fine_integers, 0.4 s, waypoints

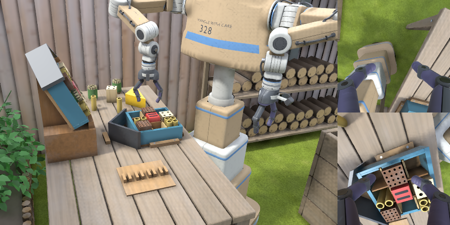R 308 -205 132, 0 0 -100, -59 81 0, 68, tips 0 -43 146, 0 42 147. L 299 333 189, -1 -1 -100, 99 -15 0, 68, tips 0 42 146, 0 -42 146. Base. Camera 1306 677 715, -72 -55 -44, -62 78 4
30760,-20494,13179,9759,-29827,-54,6776,0,-4262,14590,0,4175,14670,29917,33300,18900,23780,20493,-146,6803,0,4237,14570,0,-4225,14631,0,0,0

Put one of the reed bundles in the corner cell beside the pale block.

30781,-20624,13148,9761,-29835,-74,6802,0,-4325,14589,0,4218,14667,29934,33170,18944,23779,20488,-139,6816,0,4273,14570,0,-4227,14630,2020,2829,-1075
